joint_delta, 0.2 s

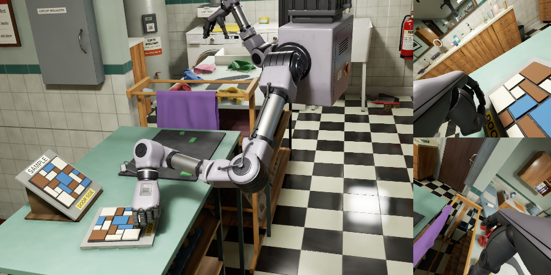R joints 65 23 87 23 -115 -1, 611 -426 402, 0 0 -100, 100 0 0, 96, tips 15 -12 123, 26 105 124, 5 106 125, -16 106 122, -40 102 103. L joints -6 49 102 16 -111 117, 333 611 43, 1 1 -100, 41 -91 0, 0, tips 15 -40 108, 21 -50 109, 5 -44 68, -12 -42 60, -27 -38 55. Torso joints 789. Base. Camera -410 1460 783, 47 -79 -39, -87 -48 -7

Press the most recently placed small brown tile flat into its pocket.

R500500500500500500500t500500500 L501513507509497503500t500500500m500500500r500500500l500500500
